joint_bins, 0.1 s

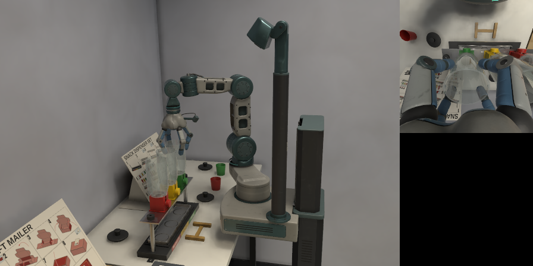R joints 62 -90 -7 102 2 85 -21, 396 -13 329, 0 0 -100, 69 73 0, 77, tips 0 -48 157, 48 0 157, 0 48 157, -48 0 157. Torso joints 583. Base. Camera -183 1470 851, 29 -92 -28, -96 -29 -4

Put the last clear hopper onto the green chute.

128 128 128 128 128 128 128 93 128 119 130 142 128 133 128 142 133 114 128 133 128 128 128 128
